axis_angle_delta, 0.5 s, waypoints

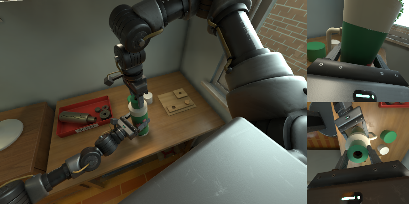R 448 -170 261, 0 0 -100, 100 5 0, 54. L 451 -183 130, 24 -97 1, -97 -24 0, 82. Base. Camera 116 -42 658, 55 -35 -76, -54 -84 0

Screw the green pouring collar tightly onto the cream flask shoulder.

right position: 0.0 0.0 -0.1; rotation: 0.00 0.00 -1.00 60.9; gripper: 4.5
left position: 0.0 0.0 0.0; rotation: -0.16 0.95 0.26 0.1; gripper: 7.2
base: 0.0 0.0 0.0
